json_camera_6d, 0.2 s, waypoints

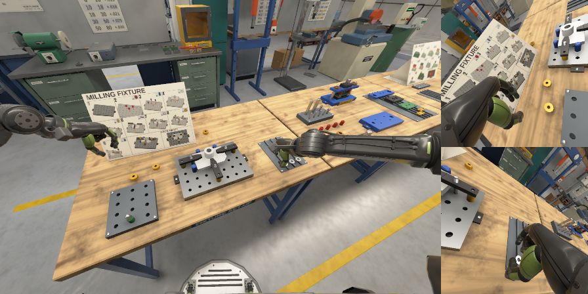R 242 52 641, 0 69 73, -4 -72 69, 18, tips 16 23 106, 17 69 106, 6 43 73, -10 41 65, -21 39 59. L -410 7 553, 0 70 72, -40 66 -64, 29, tips 15 -25 124, 23 -69 125, 6 -69 126, -10 -40 66, -21 -39 60. Base. Head -1 46. Camera 566, 0 -69 -72
{"right": {"position": [0.242, 0.052, 0.641], "rotation": [-0.999, 0.030, -0.024, -0.039, -0.725, 0.688], "gripper": 0.018, "thumb": [0.016, 0.023, 0.106], "index": [0.017, 0.069, 0.106], "middle": [0.006, 0.043, 0.073], "ring": [-0.010, 0.041, 0.065], "little": [-0.021, 0.039, 0.059]}, "left": {"position": [-0.410, 0.007, 0.553], "rotation": [0.916, 0.285, -0.282, -0.401, 0.658, -0.637], "gripper": 0.029, "thumb": [0.015, -0.025, 0.124], "index": [0.023, -0.069, 0.125], "middle": [0.006, -0.069, 0.126], "ring": [-0.010, -0.040, 0.066], "little": [-0.021, -0.039, 0.060]}, "base": [0.000, 0.000, 0.000], "head": [-0.018, 0.804]}

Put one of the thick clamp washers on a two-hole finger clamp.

{"right": {"position": [0.281, 0.058, 0.662], "rotation": [-0.971, 0.173, -0.162, -0.237, -0.704, 0.669], "gripper": 0.020, "thumb": [0.016, 0.022, 0.107], "index": [0.016, 0.072, 0.108], "middle": [0.006, 0.043, 0.075], "ring": [-0.010, 0.041, 0.066], "little": [-0.021, 0.039, 0.060]}, "left": {"position": [-0.409, 0.007, 0.553], "rotation": [0.916, 0.287, -0.281, -0.401, 0.657, -0.638], "gripper": 0.029, "thumb": [0.015, -0.025, 0.124], "index": [0.023, -0.069, 0.125], "middle": [0.006, -0.069, 0.125], "ring": [-0.010, -0.040, 0.066], "little": [-0.021, -0.039, 0.060]}, "base": [0.000, 0.000, 0.000], "head": [-0.018, 0.804]}
